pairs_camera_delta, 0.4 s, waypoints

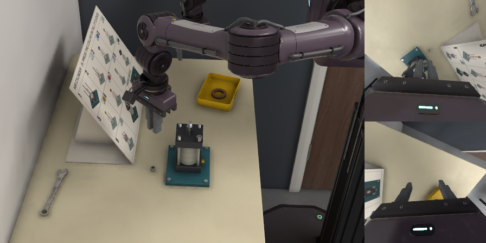R 29 -224 1897, -2 76 65, 92 -24 30, 70. L -71 12 1461, -3 76 65, -72 -46 51, 12. Base. Camera 1995, 2 -76 -65

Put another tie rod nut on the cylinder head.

R: position x=+0 y=+0 z=+0 rotation rx=+0.1 ry=+0.0 rz=+0.0 | L: position x=+31 y=-40 z=-32 rotation rx=+1.2 ry=-38.2 rz=-33.0 grip=-12 | base forward=+0 left=+0 turn_left=+0.0
